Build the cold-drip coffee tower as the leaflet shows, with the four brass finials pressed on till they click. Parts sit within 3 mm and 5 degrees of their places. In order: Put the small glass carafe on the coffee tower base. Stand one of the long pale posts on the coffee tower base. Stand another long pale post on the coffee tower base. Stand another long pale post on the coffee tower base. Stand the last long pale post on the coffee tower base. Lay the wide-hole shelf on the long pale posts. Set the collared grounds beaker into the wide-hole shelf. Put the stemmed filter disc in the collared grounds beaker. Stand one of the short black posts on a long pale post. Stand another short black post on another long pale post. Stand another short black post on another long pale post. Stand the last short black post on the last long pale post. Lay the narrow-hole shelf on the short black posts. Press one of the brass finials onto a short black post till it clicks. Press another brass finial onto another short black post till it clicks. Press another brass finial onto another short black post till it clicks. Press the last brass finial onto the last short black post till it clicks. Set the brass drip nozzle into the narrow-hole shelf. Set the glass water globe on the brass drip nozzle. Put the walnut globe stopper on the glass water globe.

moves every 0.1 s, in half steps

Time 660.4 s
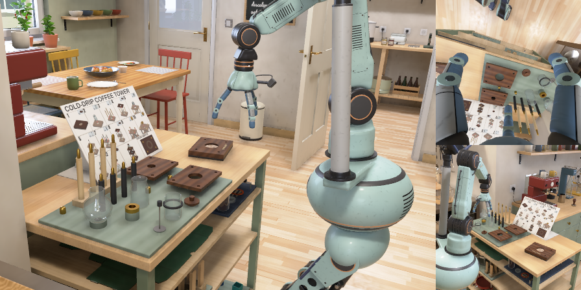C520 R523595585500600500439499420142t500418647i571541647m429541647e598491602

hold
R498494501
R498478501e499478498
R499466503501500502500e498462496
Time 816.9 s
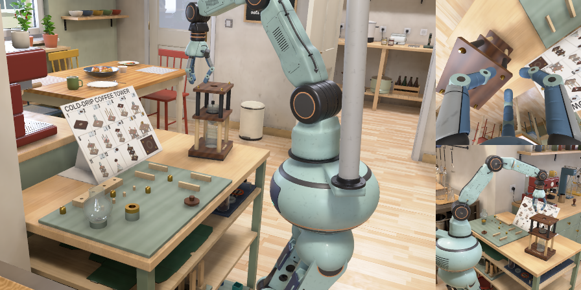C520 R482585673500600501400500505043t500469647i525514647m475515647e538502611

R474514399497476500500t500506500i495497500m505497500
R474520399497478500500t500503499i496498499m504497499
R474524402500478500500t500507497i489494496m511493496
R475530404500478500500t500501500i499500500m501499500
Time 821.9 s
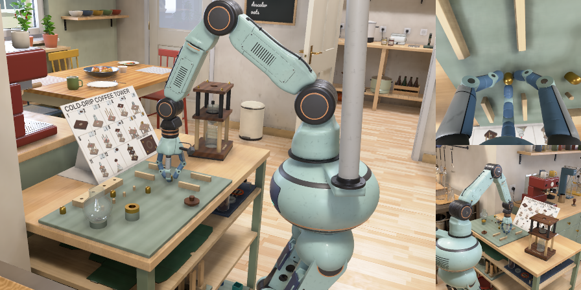C520 R465658607500600500411500454018t500484647i515509647m485509647e506520593

Rt500507497i490494495m509494496
Rt500515491i481488486m519489487
Rt500519488i476486482m524486482
R500488500t500517490i479488485m521488485
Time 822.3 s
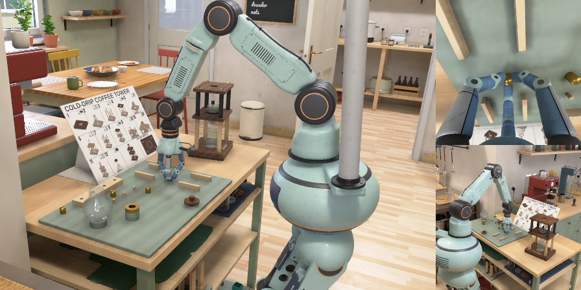C520 R465658607500600500411500454012t500487646i512507646m488507646e506520593

R500468500t500519489i476487483m524487483
R500442500t500520488i474486481m525486481
R501418502i474485481m526486481
R501400502
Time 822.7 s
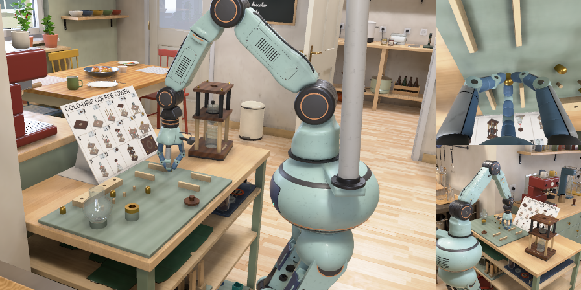C520 R465647608500600500411500454011t500487646i512507646m488507646e513513591

R502394499t500520488
R504396505i474485480m526485480
R508396516499504498500
R516404536499508498500
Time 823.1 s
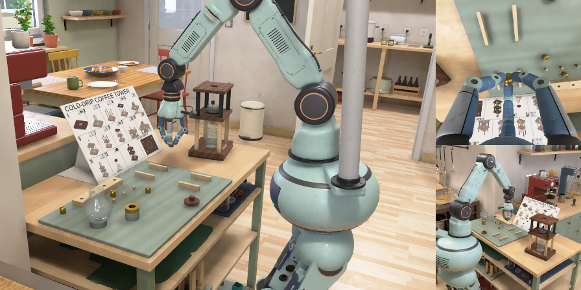C520 R466624609500600500411500454011t500487646i512507646m488507646e526501588

R527414555500512500500
R535426567500516500500
R537430573499518498500
R539434576500518497500
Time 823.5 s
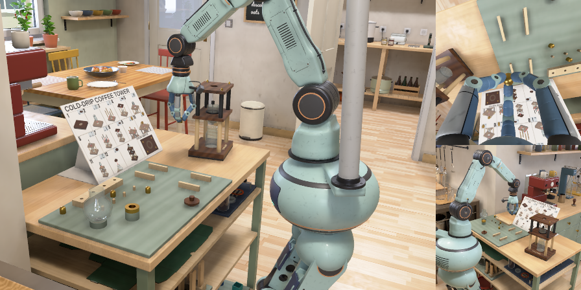C520 R473606623499600499406499465011t500487646i512507646m488507646e537494589

R539440576502518499500
R540442581502518499500
R543446584502520499500
R543452587500520500500
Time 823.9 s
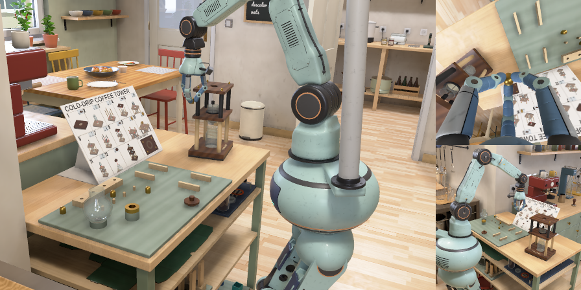C520 R482593641500600500402500478011t500487646i512507646m488507646e544492592

R544458588500520500500
R545466590502520499500
R546472591502522499500
R549478594502522499500
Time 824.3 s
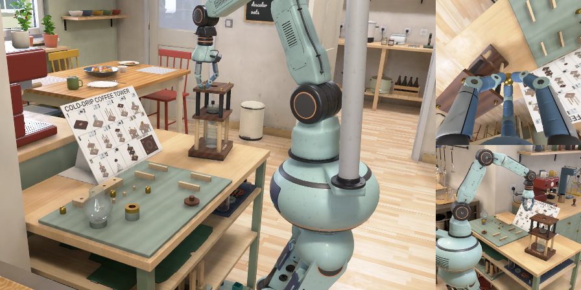C520 R492585660499600500400499494011t500487646i512507646m488507646e546493599

R550484596502522499500
R549488597502522499500t500521487i473486480m527486480
R547492596502522499500
R549492597502522499500
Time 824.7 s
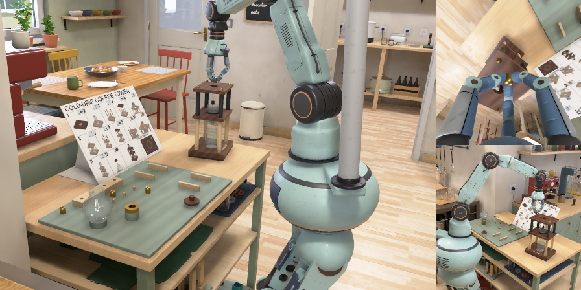C520 R502582681500600500401500510011t500487646i512507646m488507646e547497610

R550490596500524500500
R546492591500522500500m527485479
R542494582502518499500
R535500567502516499500
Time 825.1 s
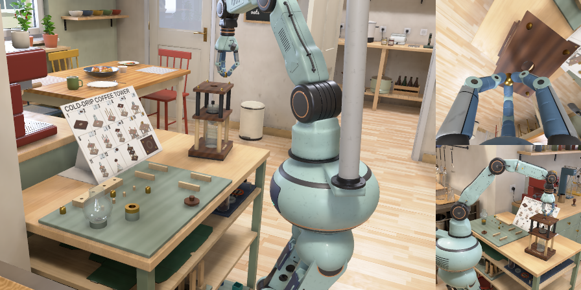C520 R512581701500600499403500526011t500487645i512507646m488507646e548504623

R525512549502512499500i472485479
R515520531503508500500
R506520511
R501514502500500500500
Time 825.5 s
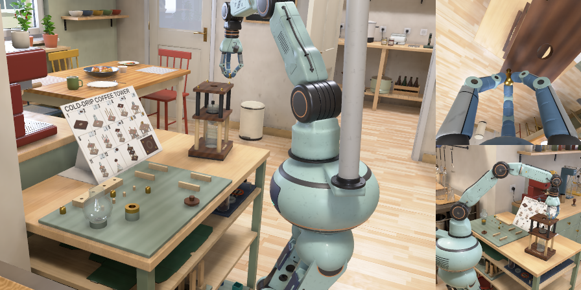C520 R516584709500600500405500532011t500487645i512507646m488507646e549508629

R499506498
R500504500
hold
R500500500
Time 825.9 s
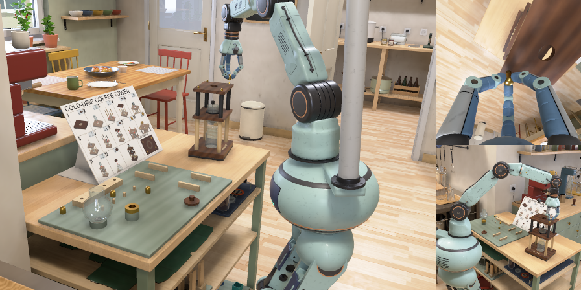C520 R516585708500600500405500532011t500487645i512507646m488507646e549508629

hold
hold
R500510500
R502520499
R500526500
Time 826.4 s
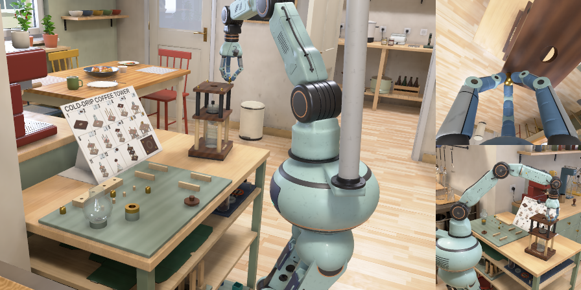C520 R516588708500600500405500532011t500487645i512507646m488507646e549509629

R500528500
R500524500
R500526500m528485479
R501526502t500522487i471484478m530484477
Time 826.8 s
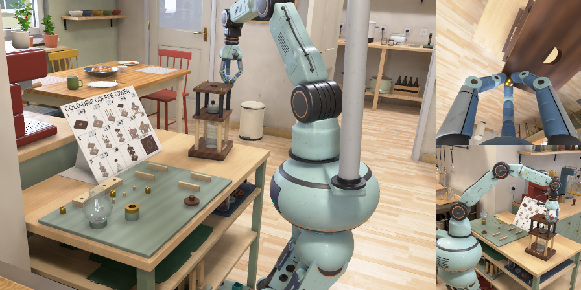C520 R516590708500600501405499532011t500488645i512507645m488507645e548509630

Rt500523486i470482476m530483477
Rt500524485i470482475m530483476
hold
R498522501
R498512501
R500502500
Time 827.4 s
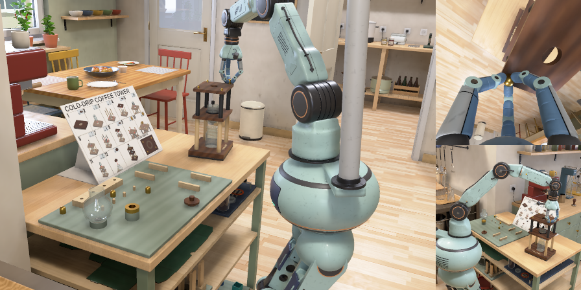C520 R516590708500600500405500532011t500488645i512507645m488507645e548509630

R500498500
R500494500
R500492500
hold
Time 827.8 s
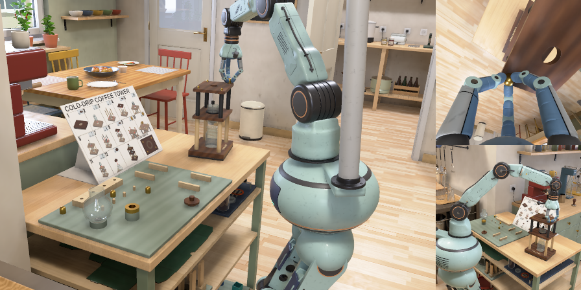C520 R516589708500600500405500532011t500487645i512507645m488507645e548509629

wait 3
R500498500
hold
R500496500
hold
R502498499
